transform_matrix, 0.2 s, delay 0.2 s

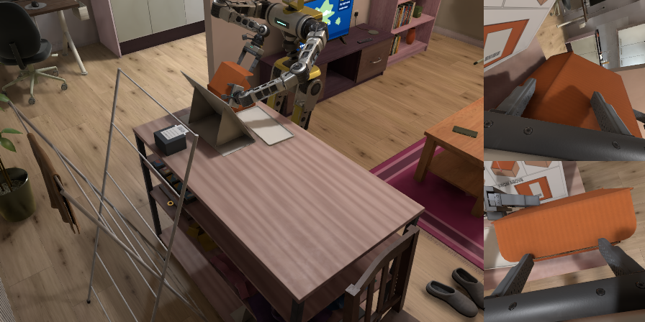R 362 -2 1047, 59 -1 -81, -2 -100 0, 100. L 524 54 960, -12 -94 -31, -52 -21 83, 85. Base. Camera 1604 1643 2058, -46 -63 -63, -80 60 -1
right matrix: 0.809 -0.024 0.587 0.362 -0.020 -1.000 -0.014 -0.002 0.587 0.000 -0.809 1.047; gripper: 0.100
left matrix: 0.845 -0.521 -0.117 0.524 -0.259 -0.208 -0.943 0.054 0.467 0.828 -0.311 0.960; gripper: 0.085
base: 0.000 0.000 0.000

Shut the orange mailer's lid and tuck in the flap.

right matrix: 0.802 -0.016 0.597 0.364 -0.015 -1.000 -0.007 -0.002 0.597 -0.003 -0.802 1.042
left matrix: 0.837 -0.534 -0.122 0.521 -0.270 -0.208 -0.940 0.055 0.477 0.819 -0.318 0.957
